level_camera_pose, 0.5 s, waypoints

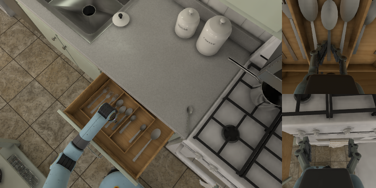R 371 937 -182, 47 71 53, 75 0 -66, 104. L -169 1186 203, 0 100 -1, 71 0 -70, 11. Camera 1889, 0 96 29, 100 0 0
R593734205547571553575500434104 L458796301500600499571500430011

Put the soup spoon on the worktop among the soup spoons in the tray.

L458798301500600499571499430026
